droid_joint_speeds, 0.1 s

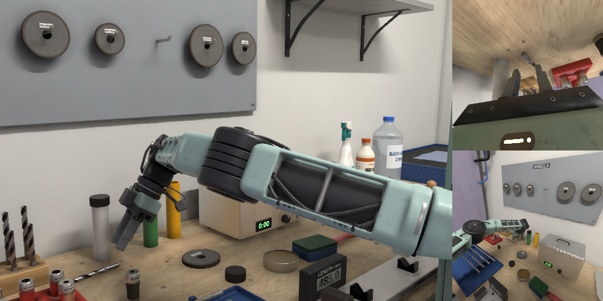R joints 65 77 -66 50 -83 -87 79, 379 -830 961, 53 -12 -84, 22 98 0, 32. Torso joints 692. Camera 769 -9 1311, -64 -75 -16, -76 65 0

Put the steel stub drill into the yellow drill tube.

[-0.01, 0.14, 0.06, -0.04, 0.06, 0.13, -0.03, 0.71, 0.000]
